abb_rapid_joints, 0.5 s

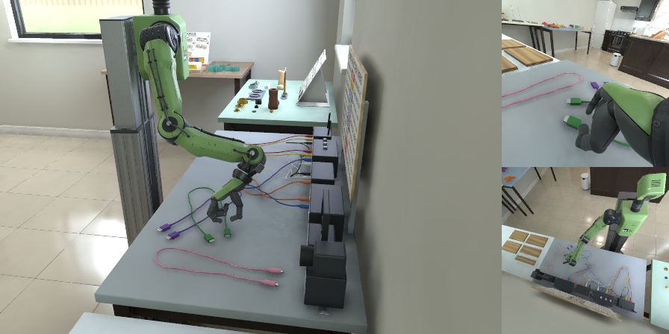R joints 12 38 66 -107 157, 337 -588 24, 9 -42 -91, -97 -23 1, 12, tips 17 28 106, 18 66 108, 6 44 74, -10 40 66. Torso joints 763. Base. Camera 453 -1601 663, -4 91 -41, 100 4 0
MoveAbsJ [11.9,38.4,65.8,-106.5,156.8], vmax, fine, tool0;
g_MoveTo 11.8;
Set_thumb [17.4,28.2,106.1];
Set_index [17.6,66.3,108.0];
Set_middle [6.0,43.7,73.9];
Set_ring [-9.9,40.2,65.7];
Set_torso [762.6];
Set_base [0.0,0.0,0.0];

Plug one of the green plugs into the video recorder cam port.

MoveAbsJ [15.1,37.8,56.4,-99.0,155.7], vmax, fine, tool0;
g_MoveTo 11.7;
Set_thumb [17.3,28.0,106.1];
Set_index [17.5,66.3,108.0];
Set_middle [5.7,43.2,73.4];
Set_ring [-10.0,40.8,65.5];
